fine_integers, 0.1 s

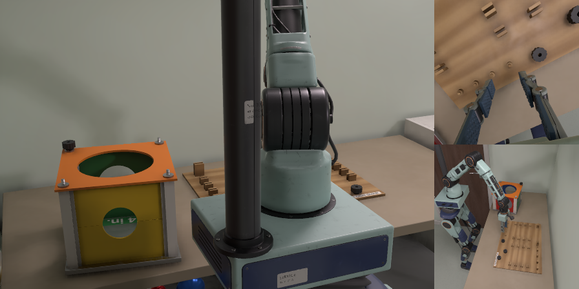R 503 -189 95, 1 1 -100, -27 -96 -1, 50. Base. Camera -793 415 696, 89 -30 -33, -33 -94 -2
50342,-18904,9455,-31038,4275,-73,5003,0,0,0

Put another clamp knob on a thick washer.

50338,-18953,9475,-31035,4285,-76,5004,12,-1281,-19
